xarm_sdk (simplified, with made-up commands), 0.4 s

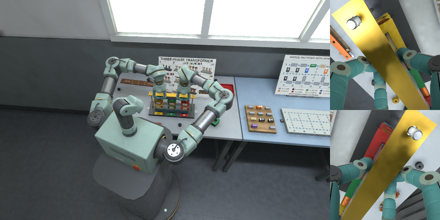R 508 -79 162, 4 2 -100, -94 -33 -5, 20, tips 0 -27 147, 5 13 141, -6 13 142. L 456 71 161, 4 2 -100, 94 33 4, 20, tips 0 27 147, 5 -13 141, -6 -13 142. Base. Camera -287 -358 1175, 52 28 -81, 43 -90 -3
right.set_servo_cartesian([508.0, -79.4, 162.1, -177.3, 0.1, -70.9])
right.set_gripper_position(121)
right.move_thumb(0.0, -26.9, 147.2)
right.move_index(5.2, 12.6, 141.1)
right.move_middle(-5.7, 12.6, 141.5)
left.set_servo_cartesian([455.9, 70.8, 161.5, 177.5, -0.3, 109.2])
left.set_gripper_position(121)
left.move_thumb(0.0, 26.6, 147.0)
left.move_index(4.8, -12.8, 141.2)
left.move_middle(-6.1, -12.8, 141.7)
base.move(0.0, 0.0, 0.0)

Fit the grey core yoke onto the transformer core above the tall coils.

right.set_servo_cartesian([507.2, -79.1, 154.1, -177.2, 0.1, -70.9])
right.set_gripper_position(32)
right.move_thumb(0.0, -1.9, 134.2)
right.move_index(-5.9, -1.4, 130.1)
right.move_middle(6.2, -1.5, 129.5)
left.set_servo_cartesian([455.3, 70.2, 153.3, 177.4, -0.3, 109.2])
left.set_gripper_position(35)
left.move_thumb(0.0, 16.6, 144.0)
left.move_index(-1.2, -6.8, 137.2)
left.move_middle(0.0, -6.8, 137.7)
